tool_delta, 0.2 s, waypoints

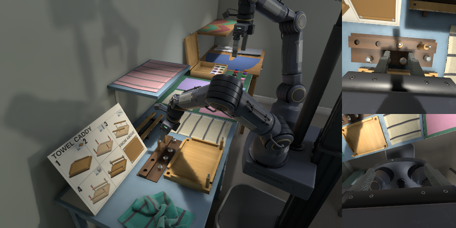R 309 277 958, 0 100 0, 56 0 83, 110. L -37 659 827, -34 93 15, 41 0 91, 40. Base. Camera 794, 0 54 84, 100 0 0

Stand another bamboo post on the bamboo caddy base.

R500500500500500500500 L502500508
